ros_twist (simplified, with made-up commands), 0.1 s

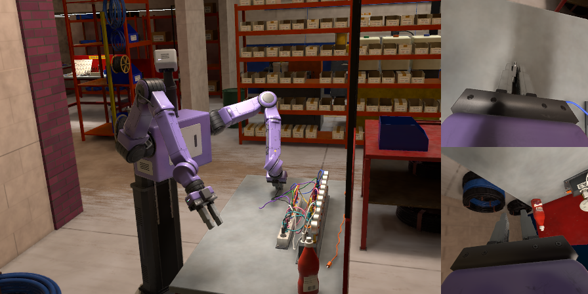R 573 -292 187, 68 -6 -73, 9 100 0, 27. L 311 448 19, -26 59 -76, 91 41 0, 15. Base. Camera 1528 -1254 859, -66 70 -29, 73 68 -5

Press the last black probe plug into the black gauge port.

right_twist: {linear: {x: 0.000, y: 0.000, z: 0.000}, angular: {x: 0.00, y: 0.00, z: 0.00}}
right_gripper: {position: 0.027}
left_twist: {linear: {x: 0.000, y: 0.000, z: 0.000}, angular: {x: 0.00, y: 0.00, z: 0.00}}
left_gripper: {position: 0.013}
cmd_vel: {linear: {x: 0.000, y: 0.000}, angular: {z: 0.00}}
